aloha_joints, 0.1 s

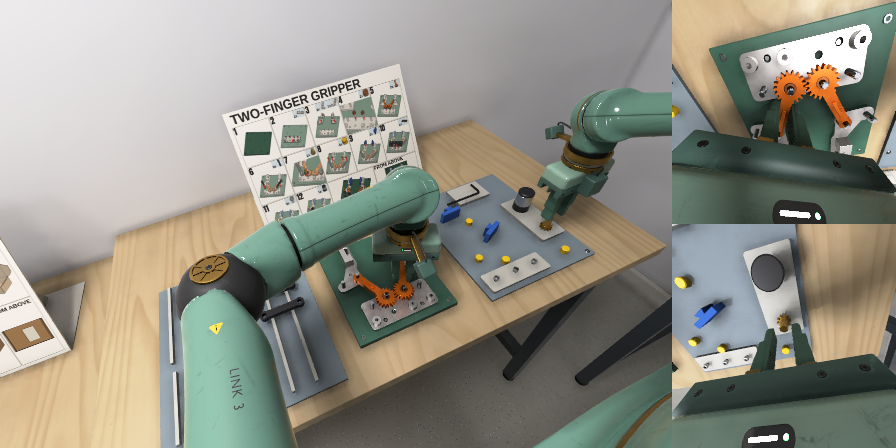R joints 116 71 -115 112 119 -94 69, 441 -371 59, 1 0 -100, -1 -100 0, 23. L joints 93 6 -94 87 116 -103 88, 464 -32 27, 0 0 -100, 43 90 0, 13. Torso joints 285. Base. Camera 161 178 556, 67 -20 -72, -39 -92 -10
[1.631, 0.112, -1.639, 1.522, 2.023, -1.789, 1.536, 0.12, 2.026, 1.243, -2.015, 1.958, 2.083, -1.643, 1.198, 0.21, 0.285, 0.000, 0.000, 0.000]

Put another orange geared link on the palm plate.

[1.632, 0.111, -1.638, 1.521, 2.025, -1.790, 1.535, 0.24, 2.027, 1.244, -2.015, 1.958, 2.083, -1.644, 1.199, 0.21, 0.285, 0.000, 0.000, 0.000]
